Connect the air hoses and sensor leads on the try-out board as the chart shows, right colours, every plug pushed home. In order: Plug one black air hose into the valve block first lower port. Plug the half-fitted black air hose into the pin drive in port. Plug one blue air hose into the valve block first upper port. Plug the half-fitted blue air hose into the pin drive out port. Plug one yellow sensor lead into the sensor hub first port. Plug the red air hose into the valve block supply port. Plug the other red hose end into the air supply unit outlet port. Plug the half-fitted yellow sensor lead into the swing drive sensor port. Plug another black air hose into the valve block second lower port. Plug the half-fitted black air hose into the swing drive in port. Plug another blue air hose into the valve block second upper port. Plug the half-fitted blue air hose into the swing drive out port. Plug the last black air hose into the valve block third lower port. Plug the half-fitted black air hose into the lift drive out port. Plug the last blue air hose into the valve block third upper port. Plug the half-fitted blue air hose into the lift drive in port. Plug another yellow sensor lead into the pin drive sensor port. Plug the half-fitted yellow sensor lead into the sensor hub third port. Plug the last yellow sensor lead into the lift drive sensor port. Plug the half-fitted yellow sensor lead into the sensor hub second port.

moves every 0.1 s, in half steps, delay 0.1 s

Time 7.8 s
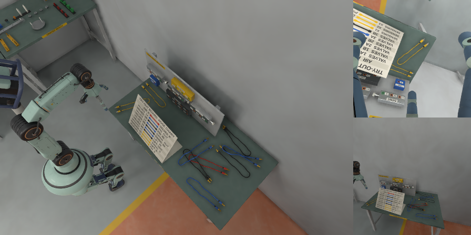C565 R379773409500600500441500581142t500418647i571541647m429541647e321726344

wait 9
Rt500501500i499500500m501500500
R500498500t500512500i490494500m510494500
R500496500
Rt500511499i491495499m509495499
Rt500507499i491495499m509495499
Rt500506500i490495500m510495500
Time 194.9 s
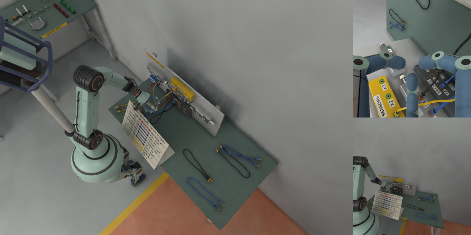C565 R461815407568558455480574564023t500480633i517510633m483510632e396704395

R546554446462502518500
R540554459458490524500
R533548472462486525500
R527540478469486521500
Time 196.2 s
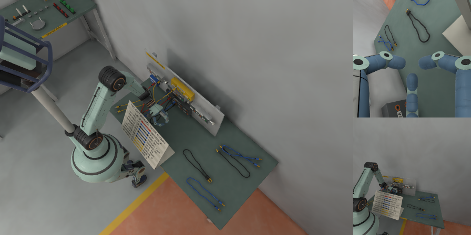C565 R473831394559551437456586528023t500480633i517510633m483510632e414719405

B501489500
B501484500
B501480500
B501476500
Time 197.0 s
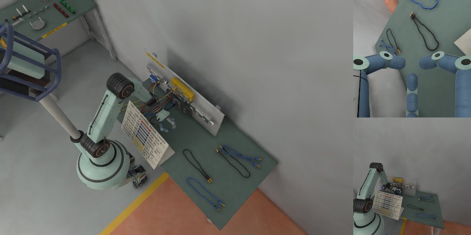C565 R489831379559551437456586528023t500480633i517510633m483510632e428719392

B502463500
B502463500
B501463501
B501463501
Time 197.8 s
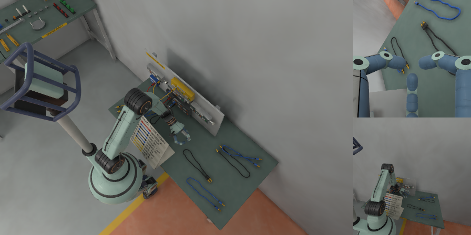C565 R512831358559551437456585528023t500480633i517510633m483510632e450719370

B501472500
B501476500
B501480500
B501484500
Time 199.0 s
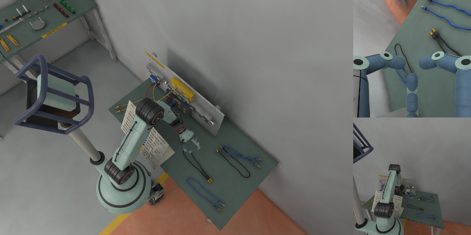C565 R524831346559551437456586528023t500480633i517510633m483510632e464719358

B505476500
B505472500
B506469500
B506467500
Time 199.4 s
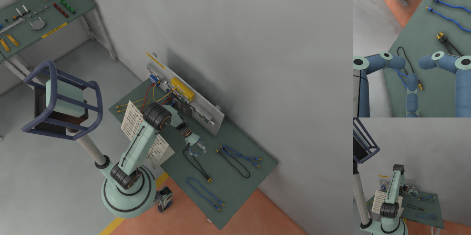C565 R536831338559551437456586528023t500480633i517510633m483510632e474719351

B507466500
B507464500
B507463500
B507462500
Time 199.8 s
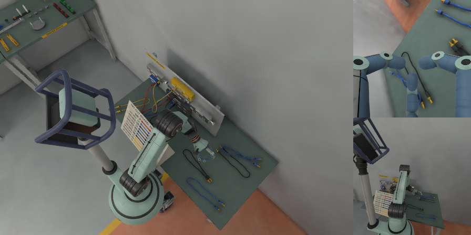C565 R549831329559551437456586528023t500480633i517510633m483510632e487719342

B507463499
B507464499
B507466500
B506467500
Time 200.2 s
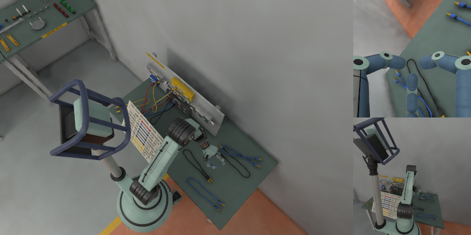C565 R561831321559551437456586528023t500480633i517510633m483510632e501719332

B505470500
B505473500
B505477500
B504480500
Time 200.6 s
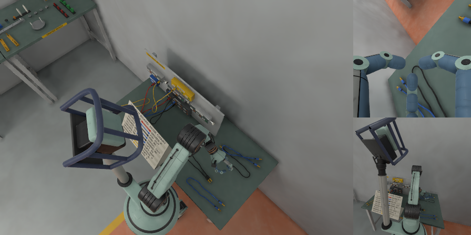C565 R571831314559551437456585528023t500480633i517510633m483510632e511719325

B503485500
B502489500
B501493500
hold
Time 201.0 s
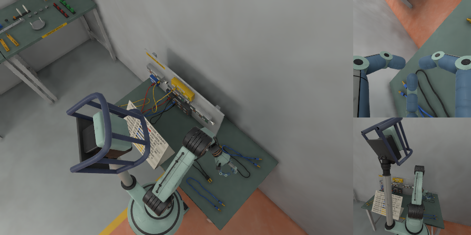C565 R575831311559551437456585528023t500480633i517510633m483510632e515719322

hold
hold
hold
hold
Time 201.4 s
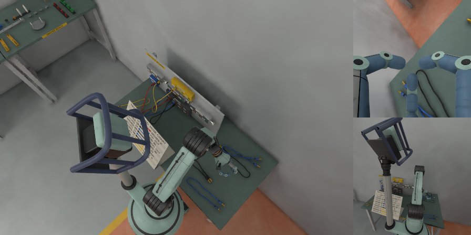C565 R575831311559551437456586528023t500480633i517510633m483510632e515719322

R488518499506508502500
R475536499513516504500
R463554498519526507500
R453568497523534508500
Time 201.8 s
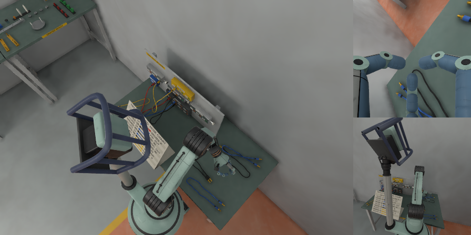C565 R570839310550558436458581540023t500480633i517510633m483510632e516722324

R447574498525538507500
R442578499527542507500
R442578499525546507500
R444578501523550506500
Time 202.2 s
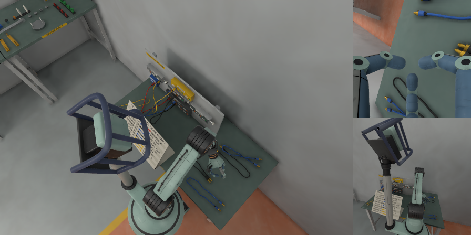C565 R555858310524572435474569567023t500480633i517510633m483510632e520729327

R446572502522548504500
R450566501520546503500
R456554500514540502500
R466542501510532501500
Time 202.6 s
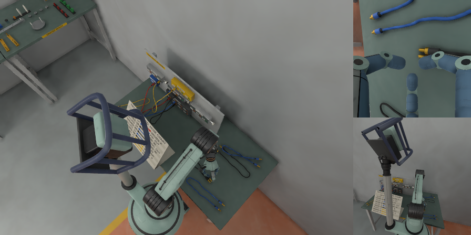C565 R545870310505579440495561579023t500480633i517510633m483510632e525736329

R477530502508524502500
R484522500506518502500
R492512500
hold
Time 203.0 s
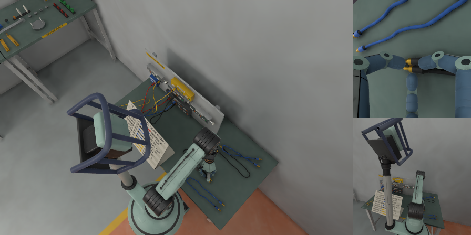C565 R541875311497582443505558582023t500480633i517510633m483510632e527739330

hold
hold
R504504509
R507510519501502502500
R506516514
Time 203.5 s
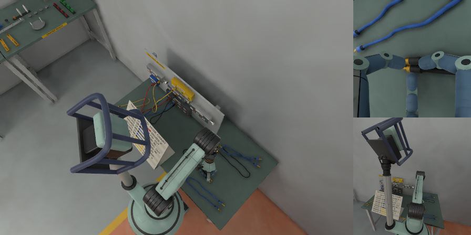C565 R542876313496582443505557582023t500480633i517510633m483510632e528740330

R503518505
R500516500
R500514500
R500510500500496500500
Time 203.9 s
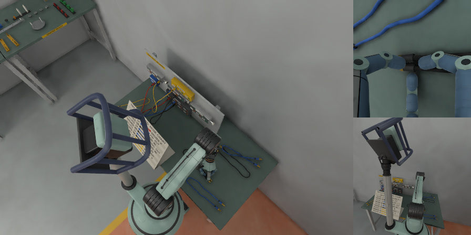C565 R542880313495582443505557582023t500480633i517508632m483510632e529743331

R500506500500490500500
R501504498499476498500i500503501
R501504496499462498500i500503501
R501506496499454498500
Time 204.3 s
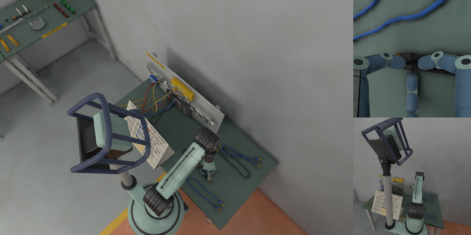C565 R543879314505582444492557582022t500480633i516509632m483510632e526743333

R501506496499454498500i501502502
R501506496499454498500
R504506495499454498500
R504506493499454498500i504501503
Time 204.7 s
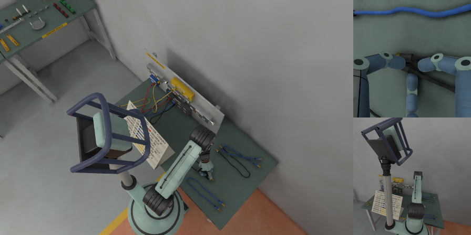C565 R543879314522583448466556575022t500480633i514510631m483510632e522741336

R504508495499456498500
R502506494499472498500i505500504
R502506494499488498500i506500504
hold
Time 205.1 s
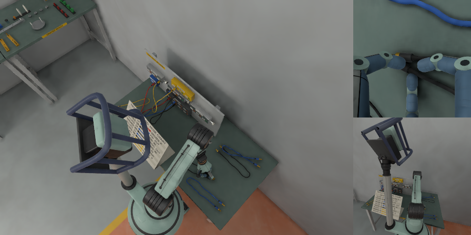C565 R544880314531583454451556567021t500480633i514509632m483510632e521740336

R501506496i506501504
Ri506502504
Ri506502504
R503510497499496498500i507503504
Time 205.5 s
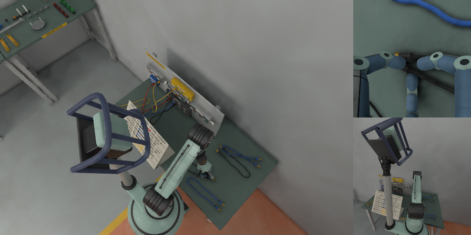C565 R544880314532583453451556567022t500480633i515508632m483510632e521740337

R504516499499494498500t500505500i499499503m504498500
R504516499501494496500i497499501m504498500
Rt500505500i496500501m504499501
Rt500505499i495501500m505500500
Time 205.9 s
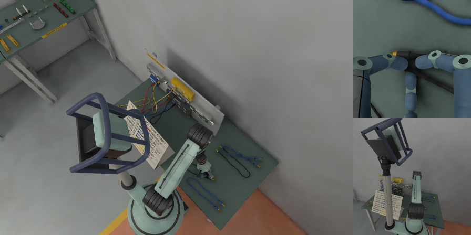C565 R543880315533583455450556566015t500485633i515505632m485506632e520741337

Rt500504500m505499500
Rt500500499i498503500m502501499
Rt500502498i495501498m505499497
Rt500504498i494500498m507498497
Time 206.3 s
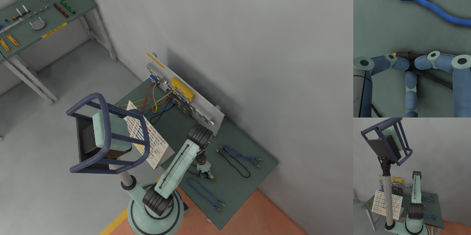C565 R543880315533583455450556566013t500486632i515505631m486506632e520741337

R505510495499498498500t500504498
R505504495m504499498
R507496498
R506488500t500501500i495501500m502499499
